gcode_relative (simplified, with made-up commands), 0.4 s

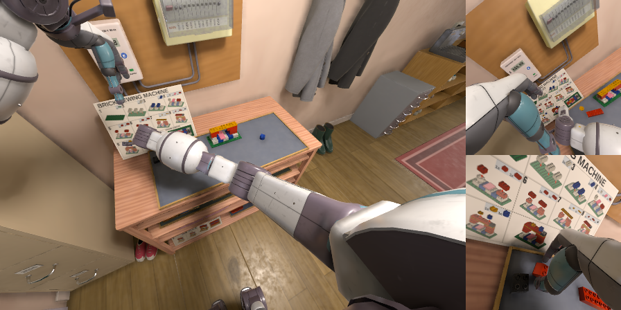R 820 133 805, 0 1 -100, 96 -29 0, 23, tips 22 28 154, 22 89 154, 9 54 93. L 688 129 1249, 0 0 -100, -100 0 0, 119, tips 22 14 152, 30 -130 154, 6 -130 154. Camera 150 -25 1497, 59 -21 -78, -33 -94 0

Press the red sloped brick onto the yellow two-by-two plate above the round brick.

T1 G91 G1 X0.7 Y0.1 Z-4.5 A0.0 B0.0 C0.0 S13.9
T1 M100 (thumb) 0.2 3.1 -0.5
T1 M100 (index) 0.2 -3.5 -0.6
T1 M100 (middle) 0.0 0.0 -1.8
T2 G91 G1 X-0.1 Y0.1 Z0.0
